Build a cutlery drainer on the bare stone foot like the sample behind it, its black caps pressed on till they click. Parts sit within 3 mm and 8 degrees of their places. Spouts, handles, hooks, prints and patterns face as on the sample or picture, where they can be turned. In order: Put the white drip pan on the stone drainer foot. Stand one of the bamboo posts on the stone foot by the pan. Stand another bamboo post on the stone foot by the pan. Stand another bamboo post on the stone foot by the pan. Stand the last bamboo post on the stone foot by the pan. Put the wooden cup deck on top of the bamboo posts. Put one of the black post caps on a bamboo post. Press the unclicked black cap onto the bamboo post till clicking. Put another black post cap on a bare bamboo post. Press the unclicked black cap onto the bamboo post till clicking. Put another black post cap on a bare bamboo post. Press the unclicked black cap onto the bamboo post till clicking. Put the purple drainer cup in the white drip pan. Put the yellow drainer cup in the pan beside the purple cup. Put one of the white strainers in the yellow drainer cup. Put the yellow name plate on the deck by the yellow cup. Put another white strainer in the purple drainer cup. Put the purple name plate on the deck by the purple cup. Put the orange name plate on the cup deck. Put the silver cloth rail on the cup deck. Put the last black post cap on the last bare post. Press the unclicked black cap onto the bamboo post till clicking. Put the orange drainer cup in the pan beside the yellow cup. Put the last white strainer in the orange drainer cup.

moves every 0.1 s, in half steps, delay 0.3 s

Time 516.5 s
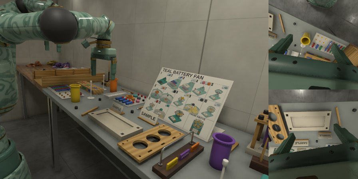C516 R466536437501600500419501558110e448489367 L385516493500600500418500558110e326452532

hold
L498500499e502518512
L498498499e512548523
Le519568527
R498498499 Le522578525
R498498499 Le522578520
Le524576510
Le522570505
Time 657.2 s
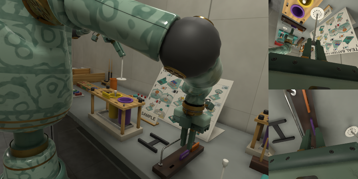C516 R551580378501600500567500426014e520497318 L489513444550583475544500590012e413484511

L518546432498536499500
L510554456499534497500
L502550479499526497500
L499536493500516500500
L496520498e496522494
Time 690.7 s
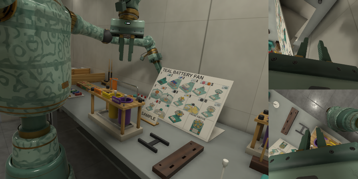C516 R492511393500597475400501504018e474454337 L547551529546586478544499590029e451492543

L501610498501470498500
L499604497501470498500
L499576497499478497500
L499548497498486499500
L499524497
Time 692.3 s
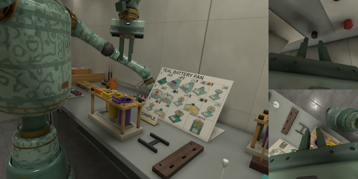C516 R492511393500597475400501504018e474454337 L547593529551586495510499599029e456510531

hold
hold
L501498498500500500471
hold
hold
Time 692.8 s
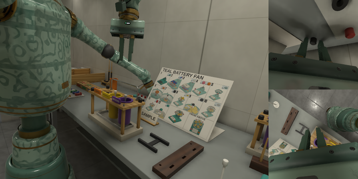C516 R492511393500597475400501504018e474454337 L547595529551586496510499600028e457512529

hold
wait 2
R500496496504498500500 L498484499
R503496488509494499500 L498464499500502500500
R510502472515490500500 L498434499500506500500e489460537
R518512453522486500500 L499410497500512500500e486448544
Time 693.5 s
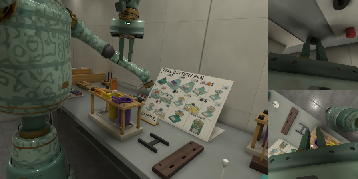C516 R493511393500597477400501502018e474455336 L547593529551586496510499600017e456511529

R519524445525484502500 L499394497500516500500
R517532451525486502500 L499390497500518500500
R511528470519488501500 L499386497500520500500
R504518484511492500500e487542475 L499384497497520501500
R500508496e494522489 L499386497497518501500
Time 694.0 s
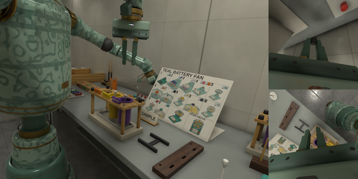C516 R497516381501600497400500490018e468468319 L547569529551586490522498598017e452499540

L500384496500518500500
R500500500500500500500 L497386488500520500500
L490388476500522500500
L482396460500524500500
L476406444499526502500
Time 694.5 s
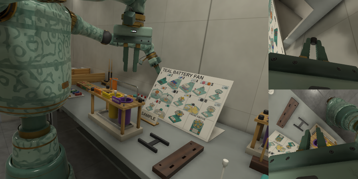C516 R497518380501600500401501488018e467473315 L547539527548586481538499593017e449488545

L467426423499528502500
L460448409498528499500e496480505
L454472398498524499500
L453488395499522502500
L454504394499522502500
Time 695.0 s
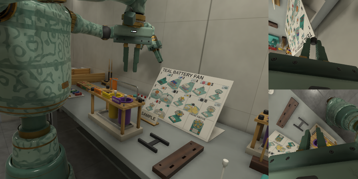C516 R497518380501600500401501488018e467473315 L539520509543585471558499581017e448482547

L453512389497520501500
L452516393498518499500
L451516395500518500500
L453516395499520502500
L454516394499520502500
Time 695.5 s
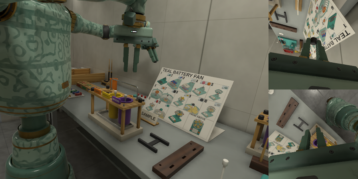C516 R497518380501600500401501488018e467473315 L528521484537586464570499571017e450483546

L454514394500518500500
L452514397500518500500
L452514397498518499500e542510461
L453516395498518499500
L454516398500518500500
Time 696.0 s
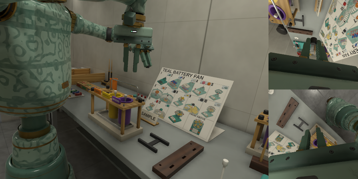C516 R497518380501600500401501488018e467473315 L515526453530586458582499557017e459486538

L453516400499516502500
L453522400500516500500
L453530400498518499500
L455542405498520499500
L459552413500520500500
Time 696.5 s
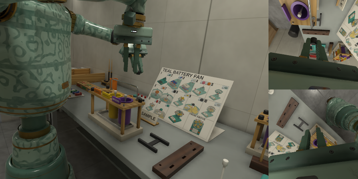C516 R497518380501600500401501488018e467473315 L504531429524586454589500545017e472490523

L465566429500522500500
L476574449500522500500
L485564474498518499500
L494544493498512499500
L497522501
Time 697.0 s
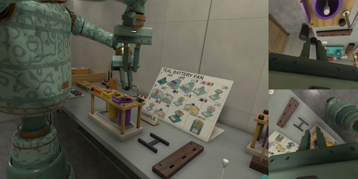C516 R497518380501600500401501488018e467473315 L494546408514586450596500527017e477502506

hold
hold
hold
L501506503
L501514503
L499518502
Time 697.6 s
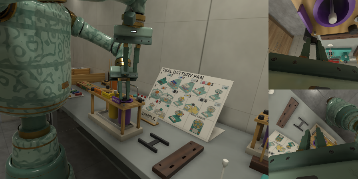C516 R497518380501600500401501488018e467473315 L493552407511585449598500522017e475505506

L499518502
L500514500
L500508500
hold
hold
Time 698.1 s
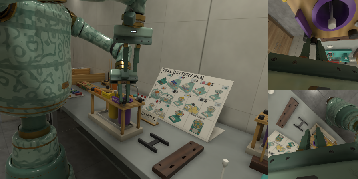C516 R497518380501600500401501488018e467473315 L493556407511585449598500522017e474508506

hold
L498502499500500500510
L498504499
hold
hold
L499492502
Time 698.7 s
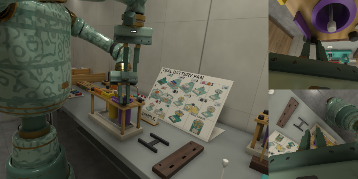C516 R497518380501600500401501488018e467473315 L493557407511585449598500522027e474508506

L499482502
L500470500
L500464500504500502473
L498476499516500504500
L497494501530500506500
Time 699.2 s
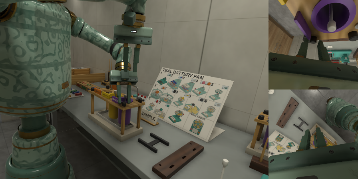C516 R497518380501600500401501488018e467473315 L493554408511585449598500522027e475507506

L499504502536500508500
L499504502537500509500
L498504504537500509500
L498502504538500507500
L498502504538500507500
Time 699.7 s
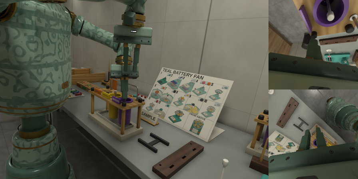C516 R497518380501600500401501488018e467473315 L493552408506595471598500522000e482496495

L499502502536502508500
L499510502522500505500
L499516502508500501500
L499520502
L500518500
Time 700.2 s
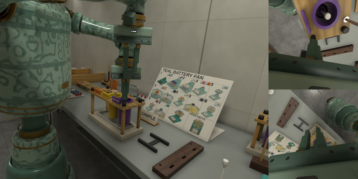C516 R497518380501600500401501488018e467473315 L493552408500600500598500521000e485487479

L500518500
L499522502
L499522502
L499524502
hold
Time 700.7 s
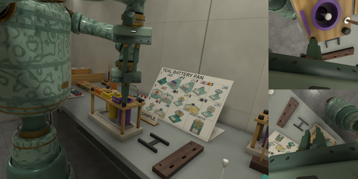C516 R497518380501600500401501488018e467473315 L493555408500600501598500521000e485489478

hold
R502488501 L500510504
R502472501 L500492506
R502446501 L497464516500496500500
R500424500 L493436532500490500500
R496414500 L486424555500484500500
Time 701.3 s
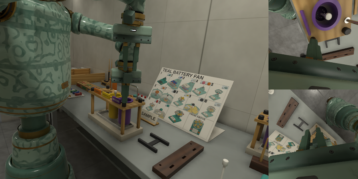C516 R497515380501600500401501488018e467472316 L493555409500600502598500521000e485488478

R497420501 L483424575499478502500
R499444502 L484430589501476503500e489446589
R499472502 L484436595501474503540e480450594
R499492502 L480444598501474503540e472454592
R500498500 L479450602503474503540e463460597
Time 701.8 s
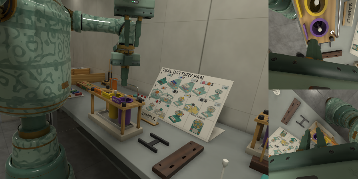C516 R497496380501600500401501487018e465457317 L491537424500600501593500536000e485474495

L477458605503474503540e454468600
L478468610503474503500e444472596
L477476612501474503500e433484602
R498500499 L477484612501476503500e425492596
L478492614503476503500e418502591
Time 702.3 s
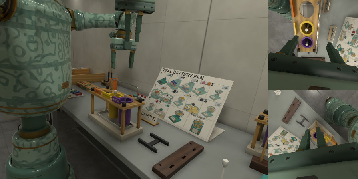C516 R497495380501600500401501488018e465456317 L486525451498600501582501557080e475465521

L480494615504476502500
L476502614504476502500
L477500612501476503500
L475500615501476503500
L478500614502476501500
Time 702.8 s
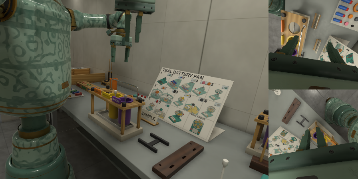C516 R497495380501600500401501488018e465457317 L480523480496600502568501574080e452466544

L478500614504476502500
L478500614503476503500
L478500614503476503500
L478500614502476501500
L478504614502474501500
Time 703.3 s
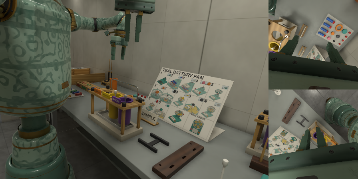C516 R497495380501600500401501488018e465457317 L474523513494600501548502587080e424472557

L477512612504474502500
L477520612504474502500e441520497
L479530613504474502500e450520494
L478540608502472501500e459520494
L480550604502472501500e467516495
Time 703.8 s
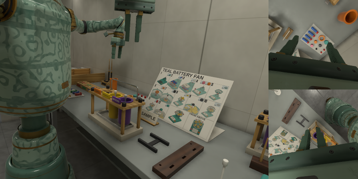C516 R497495380501600500401501488018e465457317 L469525539492600501529502596080e405477559

L479562595504474502500e480514496
L481570592504474502500e488510497
L485576583502474501500e496508498
L486582574502474501500e511510500
L486588568504476502500e519508501
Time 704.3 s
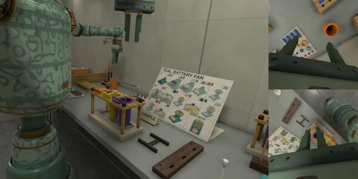C516 R497495380501600500401501488018e465457317 L463541567490600499503501600080e398481558

L488584560504478500500e521500502
L489562545503484499500e521498502
L494540530503490499500e514496502
L498518514
L498506504
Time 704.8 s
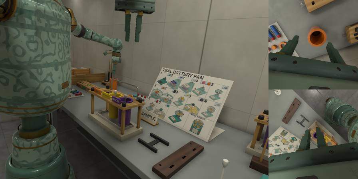C516 R497495380501600500401501488018e465457317 L460560580489599498486500599080e402482558

hold
L497500501500500500500
hold
hold
L501506498
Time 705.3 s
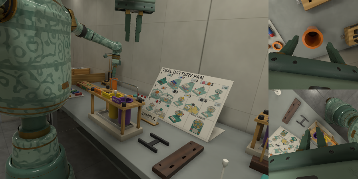C516 R497495380501600500401501488018e465457317 L460562582490599499484499599080e404481558

L501514498
L500524500e513488501
L498532499e521486502
L498528499e519490501
L501520498e513494501
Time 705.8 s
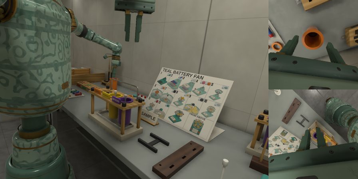C516 R497495380501600500401501488018e465457317 L460565582489599499484499599080e405480558

L500508500
hold
hold
L498500499500500500484
hold
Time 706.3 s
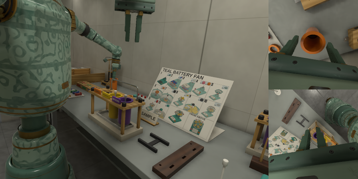C516 R497495380501600500401501488018e465457317 L460570582489599499484499599080e408479559

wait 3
L500498500500500500494
hold
hold
R503498497503504499510 L501484498
R511498494505510498500 L501464498
R523502486509518495500 L500434496
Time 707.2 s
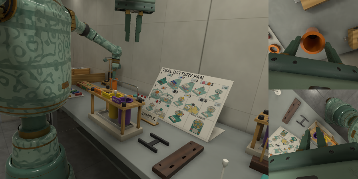C516 R497495380501600500401501488018e465457317 L460570582489599499484499599069e408479559

R533506479512526492500 L498410490500502500500
R547516472515532491500 L499396478502504501500
R559530464516532492500 L500394463502506501500e466502494
R570542458516532492500 L504402445502504501500
R576552454515532491500 L504410428502504501500
